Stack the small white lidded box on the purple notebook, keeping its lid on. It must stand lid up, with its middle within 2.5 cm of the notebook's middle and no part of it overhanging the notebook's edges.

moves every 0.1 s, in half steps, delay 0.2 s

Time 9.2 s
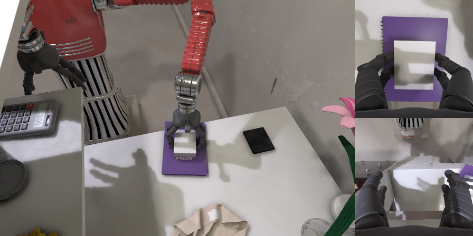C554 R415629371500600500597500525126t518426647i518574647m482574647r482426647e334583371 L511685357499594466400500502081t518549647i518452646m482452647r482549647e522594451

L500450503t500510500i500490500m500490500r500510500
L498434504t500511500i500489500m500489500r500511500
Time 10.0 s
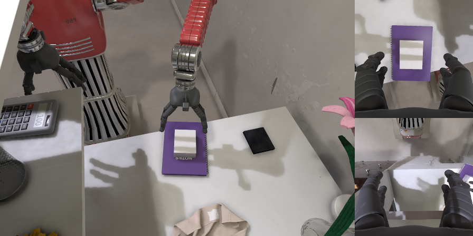C554 R415628371500600500597500525126t518426647i518574647m482574647r482426647e334583371 L507660364499594465400500502126t518574647i518427647m482427647r482574647e523585463

L492486516e505506514
hold
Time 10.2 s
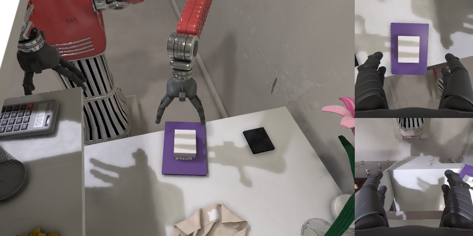C554 R414628371500600500597500525126t518426647i518574647m482574647r482426647e334583371 L506657367499594465400500502126t518574647i518426647m482426647r482574647e524585466

hold
hold
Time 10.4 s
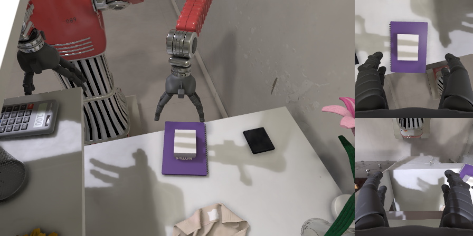C554 R415629371500600500597500525126t518426647i518574647m482574647r482426647e334583371 L506657368499594466400500502126t518574647i518426647m482426647r482574647e524586467

hold
hold
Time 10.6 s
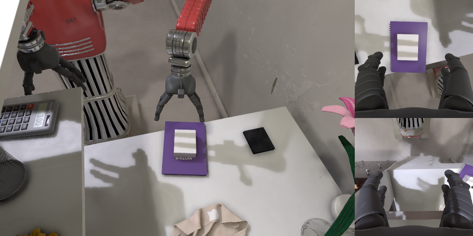C554 R415629371500600500597500525126t518426647i518574647m482574647r482426647e334583371 L505657368499594466400500502126t518574647i518426647m482426647r482574647e524586467

hold
hold
